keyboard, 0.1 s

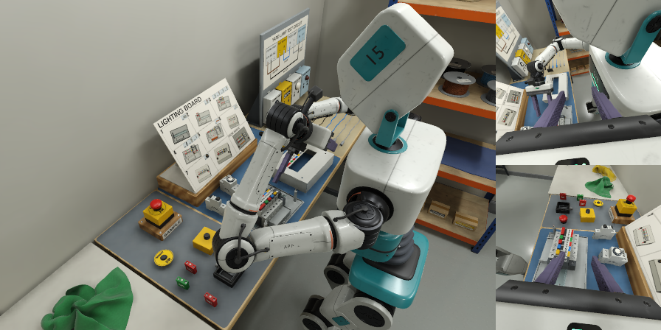R 58 809 894, -45 70 -55, -77 0 63, 66. L 190 526 717, 47 65 59, 78 0 -62, 66. Base. Camera 926, -1 65 76, 100 2 0

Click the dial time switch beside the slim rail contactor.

R> a22 r1 w9
